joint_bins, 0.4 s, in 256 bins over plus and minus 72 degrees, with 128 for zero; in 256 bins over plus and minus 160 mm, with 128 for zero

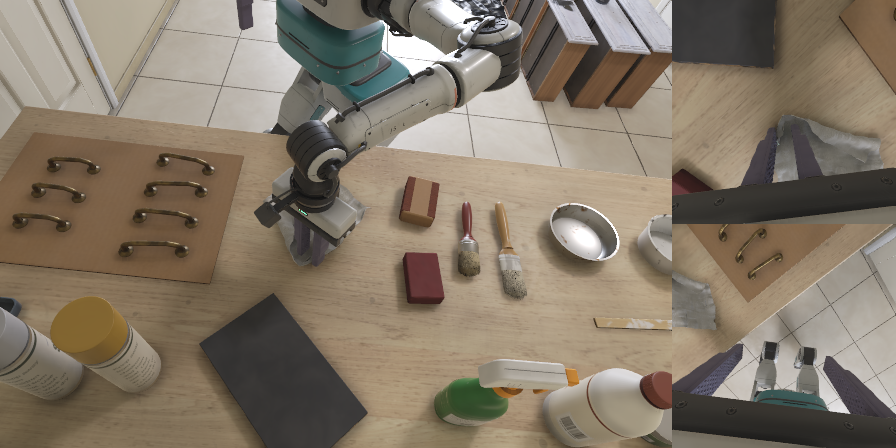R joints 136 -2 -97 70 -43 97 -107, 366 70 250, 0 0 -100, 0 -100 0, 128. L joints -52 119 42 80 109 -81 -159, 482 476 22, 0 1 -100, 19 -98 -1, 24. Torso joints 229. Camera 728 748 666, -41 -37 -83, -75 65 8

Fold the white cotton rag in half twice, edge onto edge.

128 128 128 128 128 128 128 255 138 127 128 134 129 120 141 75 128
